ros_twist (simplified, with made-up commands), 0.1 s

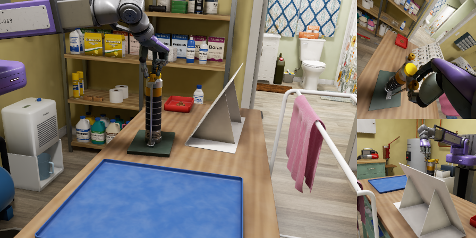R 629 162 285, 0 -1 -100, 41 91 -1, 33, tips 15 23 121, 23 71 123, 6 72 123, -8 31 78, -18 32 70. Base. Camera 908 -838 503, -17 92 -34, 98 19 5

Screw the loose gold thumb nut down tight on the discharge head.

twist: {linear: {x: 0.005, y: 0.000, z: 0.009}, angular: {x: 0.01, y: 0.00, z: 0.14}}
gripper: {position: 0.033}
thumb: {thumb_x: 0.000, thumb_y: 0.000, thumb_z: 0.000}
index: {index_x: 0.000, index_y: 0.000, index_z: 0.000}
middle: {middle_x: 0.000, middle_y: 0.000, middle_z: 0.000}
ring: {ring_x: 0.000, ring_y: 0.000, ring_z: 0.000}
little: {little_x: 0.000, little_y: 0.000, little_z: 0.000}
cmd_vel: {linear: {x: 0.000, y: 0.000}, angular: {z: 0.00}}
